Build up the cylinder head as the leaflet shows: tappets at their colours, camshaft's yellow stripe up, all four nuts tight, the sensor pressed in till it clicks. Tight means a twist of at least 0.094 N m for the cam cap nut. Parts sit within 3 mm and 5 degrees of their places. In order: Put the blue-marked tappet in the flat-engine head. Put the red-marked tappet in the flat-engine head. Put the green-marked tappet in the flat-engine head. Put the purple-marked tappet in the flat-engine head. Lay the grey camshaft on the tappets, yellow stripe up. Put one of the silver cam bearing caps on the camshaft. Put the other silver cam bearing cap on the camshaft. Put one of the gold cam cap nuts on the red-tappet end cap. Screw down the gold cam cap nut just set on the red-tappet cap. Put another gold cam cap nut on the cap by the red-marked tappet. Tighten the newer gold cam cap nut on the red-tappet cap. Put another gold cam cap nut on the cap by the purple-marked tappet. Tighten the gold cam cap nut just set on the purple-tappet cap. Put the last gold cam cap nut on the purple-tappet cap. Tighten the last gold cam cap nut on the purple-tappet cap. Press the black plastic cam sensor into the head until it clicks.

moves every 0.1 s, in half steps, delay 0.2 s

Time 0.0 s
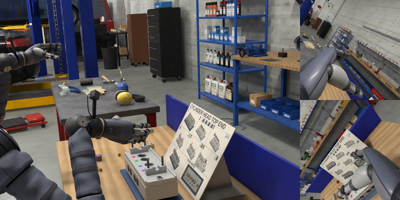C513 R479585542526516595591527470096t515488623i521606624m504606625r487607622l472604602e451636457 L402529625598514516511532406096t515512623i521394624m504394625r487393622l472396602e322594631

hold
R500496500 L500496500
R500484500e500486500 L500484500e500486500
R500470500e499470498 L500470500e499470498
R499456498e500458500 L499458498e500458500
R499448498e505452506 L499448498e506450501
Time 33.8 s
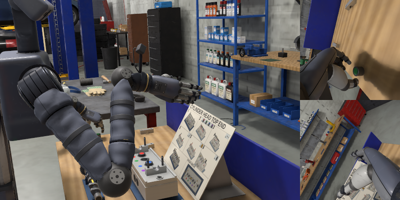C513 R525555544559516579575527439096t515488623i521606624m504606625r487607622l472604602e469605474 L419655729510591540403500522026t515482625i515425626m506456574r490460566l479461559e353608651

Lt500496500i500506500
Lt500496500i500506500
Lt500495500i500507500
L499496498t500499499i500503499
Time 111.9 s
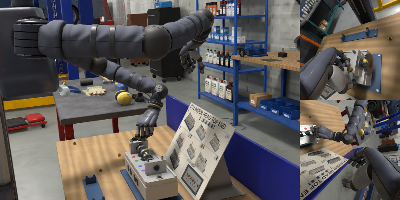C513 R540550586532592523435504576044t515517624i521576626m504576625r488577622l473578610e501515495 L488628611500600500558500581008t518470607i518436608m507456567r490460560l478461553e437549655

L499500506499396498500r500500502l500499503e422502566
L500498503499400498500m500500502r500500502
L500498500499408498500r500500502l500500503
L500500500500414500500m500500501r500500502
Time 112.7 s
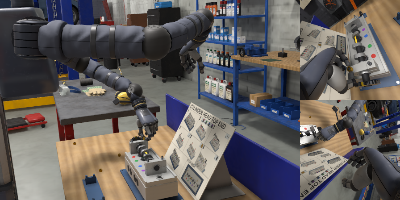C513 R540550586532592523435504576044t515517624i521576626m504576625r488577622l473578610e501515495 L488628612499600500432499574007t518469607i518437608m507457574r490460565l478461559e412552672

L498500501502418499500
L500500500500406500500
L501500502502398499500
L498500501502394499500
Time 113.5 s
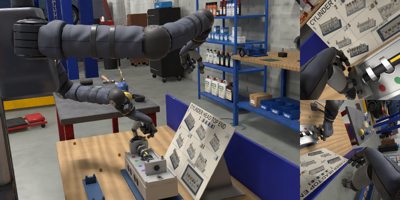C513 R540550586532592523435504576044t515517624i521576626m504576625r488577622l473578610e501515495 L487627613500600499415500447007t518469607i518437608m507456574r490460566l478461559e399580647

L496502495502420503500i500505500
L498502497502466503500
L500502500502500503500i501505500
L498500501501510502500i501505500
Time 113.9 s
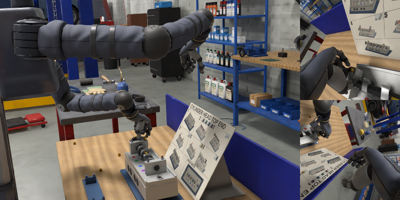C513 R540550586532592523435504576044t515517624i521576626m504576625r488577622l473578610e501515495 L487627613501600499455499411006t518469607i518440608m507456574r490460566l478461559e404586631

L498500501500532500500i501505500e490490536
L501500502500568500500i500503500
L503500500500592500500t500496498i500503498m500500499r500500499
L502500499498600501500t500492496i501505496m500500497r500500497l501500497e473452602
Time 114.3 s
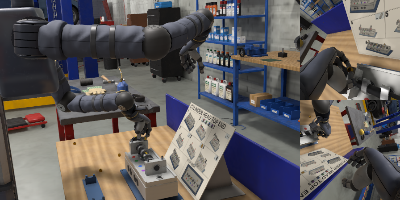C513 R540550587532592523435504576044t515517624i521576626m504576625r488577622l473578610e501515495 L487627613500600500439500421004t518469607i519443608m507456574r490460566l478461559e402583639

L502500499498604501500t501490495i502508495
L502500499498604501500m500500497r500500497
L500500497497602500500t501491496i502510495m500500497r500500497l501500498e510428584
L500500497497600500500m500500497l501500498
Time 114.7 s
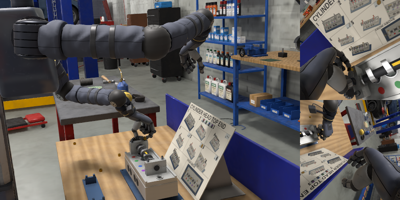C513 R540550587532592523435504576044t515517624i521576626m504576625r488577622l473578610e501515495 L488628613499600501402499482002t518467606i519443608m507456571r490460563l479461557e399572659

L499500496497594500500m500500497r500500497l500500498
L498500497498582501500m500500497r500500497l500500498
L498500497498576501500
L499500498498574501500m500500497r500499497l500499498
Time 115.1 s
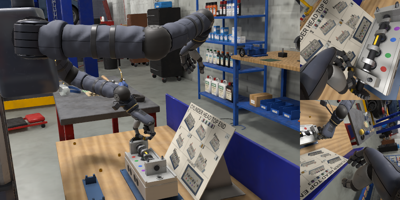C513 R540551587532592523435504576044t515517624i521576626m504576625r488577622l473578610e501515494 L488628613500600501417499556001t518466606i521443608m507456567r490460560l479461554e406557671

L499500498500574500500
L499500498500580500500
L499500498498586501500m500499498r499499499l500499499
L496500498498592501500e563500461
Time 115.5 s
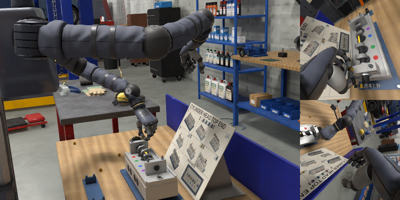C513 R540550586532592523435504576044t515517624i521576626m504576625r488577622l473578610e501515494 L489628612500600501459499591001t518466606i521443608m507456564r491459557l479460552e416552670

L496500498498600501500
L496500498500604500500r500499499l500499499
L494500499500602500500t502493497
L496500501501574502500t501497499i500504498
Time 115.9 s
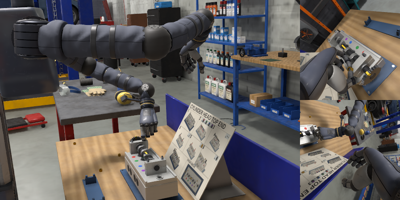C513 R540550586532592523435504576044t515517624i521576626m504576625r488577622l473578610e501515495 L488628611501600500529500596002t517466606i521443609m507455563r490458557l478459551e431552660

L498500501501540502500t500501500i500499500r500501501l500501501
Lt500502500i500498500e515492490
L498500501500504500500t500503501i500497500
Lt500504501i500496500
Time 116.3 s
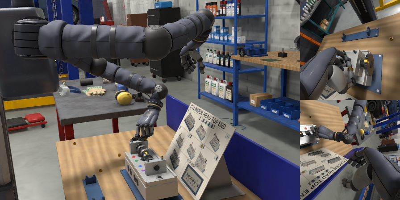C513 R540550586532592523435504576044t515517624i521576626m504576625r488577622l473578610e501515495 L488628611500600500561500579003t517467607i521442609m507455563r490458556l478459551e438550653

Lt500502500
Lt500500499i499497500m500501502r500500502l501500501
Li498498499m500501506r500502503l501502503
Li498499499m500502507r500501505l501501505
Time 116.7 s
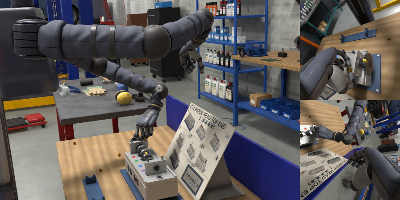C513 R540550587532592523435504576044t515517624i521576626m504576625r488577622l473578610e501515495 L488628612500600500562500579008t517470607i521437609m507456563r490459557l478459552e439550653

L499498498m500501507
Li499500500m500500505l500500503
Lm499499504r500500502
Lr500500502l500500502
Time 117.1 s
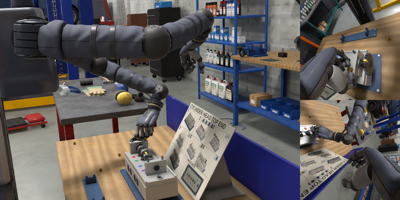C513 R540550587532592523435504576044t515517624i521576626m504576625r488577622l473578610e501515495 L488627611500600500562500579007t517469606i519437608m507457572r490460562l479460557e439550653

Lr500500502
L500500500500488500500m500500501r500500502
L500500500500450500500r500500502l501500501
L501502502500416500500
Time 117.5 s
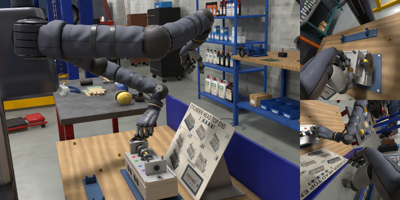C513 R540550586532592523435504576044t515517624i521576626m504576625r488577622l473578610e501515495 L488627611500600500561500579008t517469606i518436608m506456574r490460564l478461559e438550653

L501500504500402500500e427506562
L499498506499400498500
L498500504499402498500
L501500502499404498500
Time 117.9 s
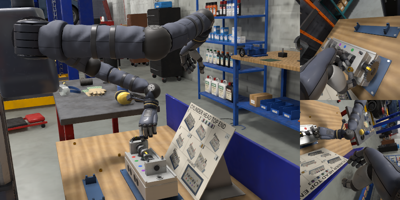C513 R540550587532592523435504576044t515517624i521576626m504576625r488577622l473578610e501515495 L488628612499600501497499600008t517469606i518436608m506457574r490460566l479461559e424552665

L500498500500412500500
L499498498499420498500e444520513
L499500498499422498500e434550493
L497500500500420500500e433564476
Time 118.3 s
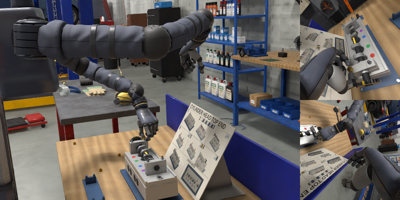C513 R540550586532592523435504576044t515517624i521576626m504576625r488577622l473578610e501515495 L488628612499600501443499582008t517469606i518436608m506457574r490460566l479461559e412553671

L498500501502414499500
L500500503502406499500
L500500503502402499500
L500500503503400500500
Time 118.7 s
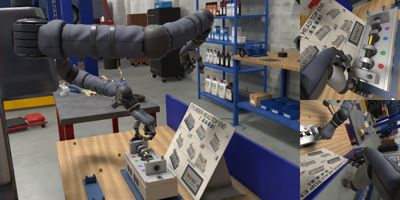C513 R540550587532592523435504576044t515517624i521576626m504576625r488577622l473578610e501515495 L488628612499600499406500535008t517470606i518436608m506457574r490460566l479461560e400566664

L498500501503398500500
L497500500503398500500
L496502501503398500500
L496502498503404500500t500497500i500503500
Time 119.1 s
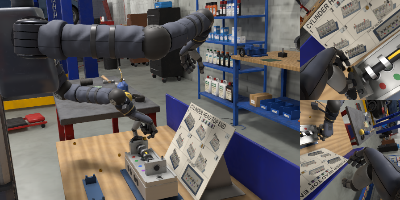C513 R540550587532592523435504576044t515517624i521576626m504576625r488577622l473578610e501515495 L488627613500600499411500454008t517470606i518436608m506457574r490460566l479461560e397581645

L498500497501440502500t500499500i500505500
L499500498502484503500i500505500
L497502502502506503500t500501500i500505500
L498502501501516502500i500505500e499496521
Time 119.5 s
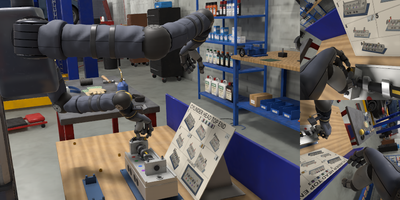C513 R540550586532592523435504576044t515517624i521576626m504576625r488577622l473578610e501515495 L487627612501600499440500420005t517468606i518440608m506457574r490460566l479461560e400586631

L500502500500548500500i500501500
L502502499500584500500t501497499i501503498m500500499r500500499l500500499
L502500499498604501500t501493497i501506496m500500497r500500497l500500497e478450609
L502500499498610501500t501490496i502509495
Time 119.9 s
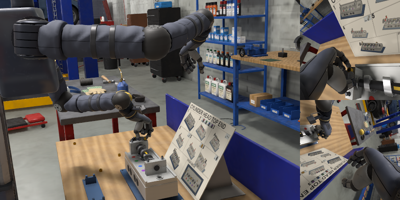C513 R540550587532592523435504576044t515517624i521576626m504576625r488577622l473578610e501515495 L488628613500600500421500438004t517469606i518442609m506457574r490460566l479461559e397583642

L502498499497610500500t500492496m500500497r500500497
L500500497497608500500t501491496i502510495m500500497r500500497l501500498
L500500497497598500500m500500497l501499498
L500498497497588500500m500500497r500500497l501499498
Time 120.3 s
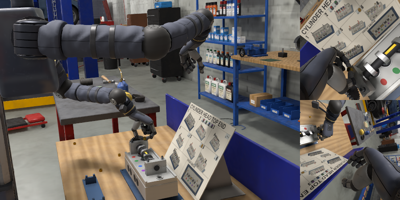C513 R540550587532592523435504576044t515517624i521576626m504576625r488577622l473578610e501515495 L488628612499600501403499523002t517466606i519443608m506457570r490460562l479461556e399569662

L500498497499584498500m500500497r500500497l500500498
L502500499500580500500
L502500499500580500500m500500497r500499497l500500498
L500500497498586501500
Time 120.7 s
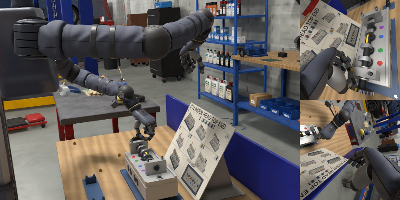C513 R540550587532592523435504576044t515517624i521576626m504576625r488577622l473578610e501515494 L488628612500600501434499575002t517466606i519443608m506457567r490460559l479460554e409557670

L500500497498592501500
L500500497498600501500m500499498r499499499l500499499
L499500496500606500500
L499500496500608500500
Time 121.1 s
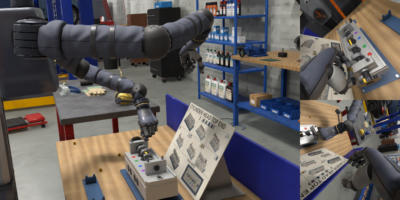C513 R540550587532592523435504576044t515517624i521576626m504576625r488577622l473578610e501515495 L488628612500600501495499600002t518466606i519443608m506456564r490459557l479460552e422555664

L498498497498602501500t501493497i501508496r500499500
L499498498500570503500t500498499i500503499
L500498497501534502500t500501500i500499500m500500501r500501500
Lt499502500i500498500r500501500
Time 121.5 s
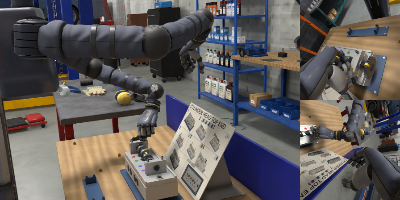C513 R540550587532592523435504576044t515517624i521576626m504576625r488577622l473578610e501515495 L488628611500600499556500583002t518467607i519443608m506455563r490459557l478459552e436554653

Lt499504500i500496500
L500500500500502500500
Lt500503500
Lt501499500i500498500m500501504r500500502l501502502
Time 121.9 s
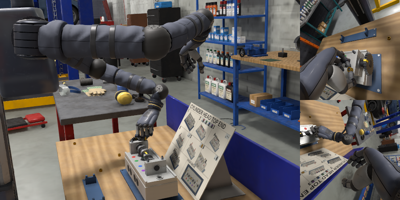C513 R540550587532592523435504576044t515517624i521576626m504576625r488577622l473578610e501515495 L488628611500600500563500578007t517470607i518440609m506455564r490459557l478459552e437553651

Lt500498500i499498499m500500506r500499505l501503503
Lm500500506r500501505l500501505
L498500501m500500506l500500504
L497500502m500501504r500500502
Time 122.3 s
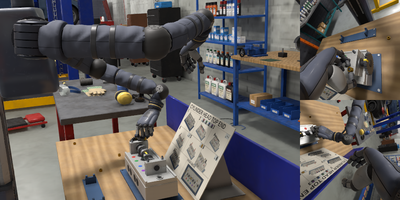C513 R540550586532592523435504576044t515517624i521576626m504576625r488577622l473578610e501515495 L488628611500600500564500577008t518470607i518437608m506456569r490459560l479461554e437553651

Lm500500503r500500502l500500502e501492504
Li500501500r500500502
Lr500500502l500500502
L500500500m500500501r500500502
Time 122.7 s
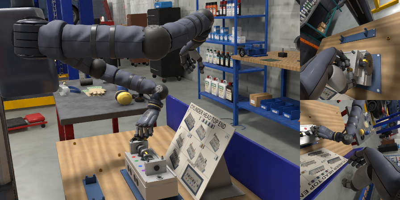C513 R540550587532592523435504576044t515517624i521576626m504576625r488577622l473578610e501515495 L488628611500600500563500577007t517469607i518436608m506457573r490460563l478461558e438552652

L500500500500478500500r500500502
L501500502500438500500
L500500503500408500500
L501500504500400500500
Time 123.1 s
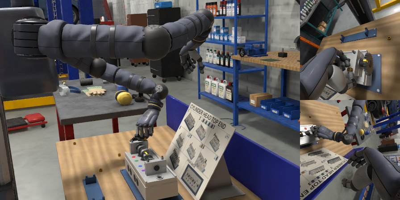C513 R540551586532592523435503576044t515517624i521576626m504576625r488577622l473578610e501515495 L488628611500600500547500589007t517469607i518437608m506457574r490460566l478461559e433554655

L501500504500398500500e422504556
L500500503500398500500
L498498501499404498500
L499498498499414498500e441506526
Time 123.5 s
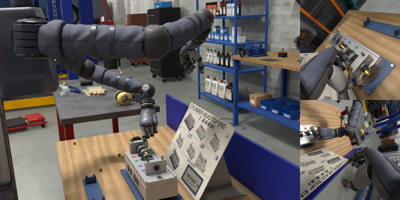C513 R540550587532592523435504576044t515517624i521576626m504576625r488577622l473578610e501515495 L488628612499600501483499599007t517469607i518437608m506457574r490460566l478461559e418555667

L499500498499422498500
L498500501500426497500
L498498501500426497500
L498500501500422500500
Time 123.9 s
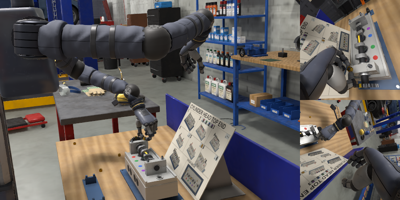C513 R540550586532592523435504576044t515517624i521576626m504576625r488577622l473578610e501515495 L488628613499600500424499565007t517469607i518437608m506457574r490460566l478461559e407557670

L499500498500412500500
L500500500500402500500
L498500501502398499500
L497502502503398500500
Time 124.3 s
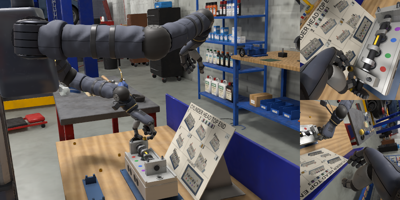C513 R540550587532592523435504576044t515517624i521576626m504576625r488577622l473578610e501515495 L488628613500600499400500508007t517469607i518437608m506457574r490460566l478461559e398570662

L497502500503398500500
L497502500501398502500
L496500498501398502500e534540392
L496500495502408503500i501505500
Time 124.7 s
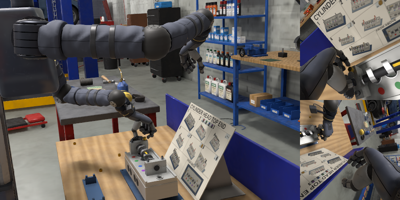C513 R540550587532592523435504576044t515517624i521576626m504576625r488577622l473578610e501515495 L487628613501600499421500438007t517469607i518437608m506457574r490460566l478461559e398583641

L499500496502448503500
L499502498501490502500i501505500
L498502501501508502500i500505500
L498502501501520502500i500505500
